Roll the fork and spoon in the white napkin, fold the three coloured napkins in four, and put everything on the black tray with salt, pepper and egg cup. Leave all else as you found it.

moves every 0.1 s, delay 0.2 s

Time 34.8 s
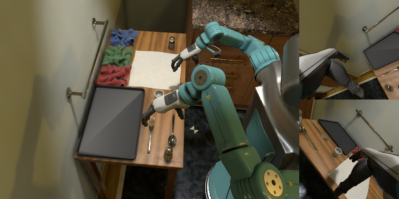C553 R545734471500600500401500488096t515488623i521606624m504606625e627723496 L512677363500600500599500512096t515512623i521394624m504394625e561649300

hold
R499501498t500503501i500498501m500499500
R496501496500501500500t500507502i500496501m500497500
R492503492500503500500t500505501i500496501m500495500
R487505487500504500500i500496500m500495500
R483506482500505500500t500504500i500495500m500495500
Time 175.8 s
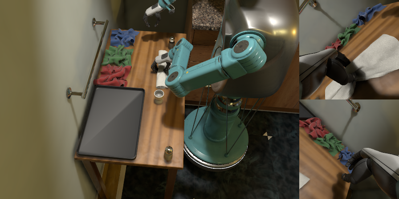C553 R504739560500600500400500510024t515527624i521566625m504566625e582670604 L517771502500600500599500490024t516469622i521432624m504428624e531711428

hold
Lt500496499i500504500m500503500
hold
Lt500491498i500507499m500504500
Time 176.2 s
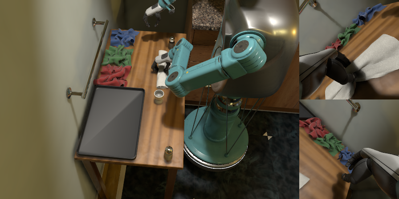C553 R504739560500600500400500510024t515527624i521566625m504566625e582670604 L517771502500600500600500490022t516469623i521433624m504431624e531711428

Lt501489497i499509498m500505499
Lt501489497i499508498m500505499
Lt501491497i500507498m500505499
hold
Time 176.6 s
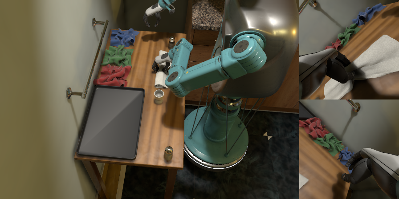C553 R504739560500600500400500510024t515527624i521566625m504566625e582670604 L517771502500600500599500490009t516462621i521440624m504436624e531711428

Lt500496499i500505499
Lt500501501i500502500m500500501
Lt499503502i500500501m500499501
hold
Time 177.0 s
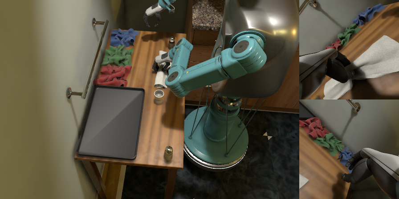C553 R504739560500600500400500510024t515527624i521566625m504566625e582670604 L517771502500600500599500490006t516461621i521441624m504439623e531711428

Lt500499500i500502500m500501500
Lt500497499i500504499
Lt500495499m500502500
Lt500494499i499505499m500502500
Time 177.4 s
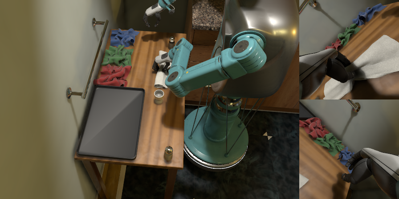C553 R504739560500600500400500510024t515527624i521566625m504566625e582670604 L517771502500600500600500490009t516463623i521440625m504439624e531711428

Lt501493498i499506498
Lt501492497i499507498m500503499
Lt501491497i500508497
Lt501490497i500509497m500503499
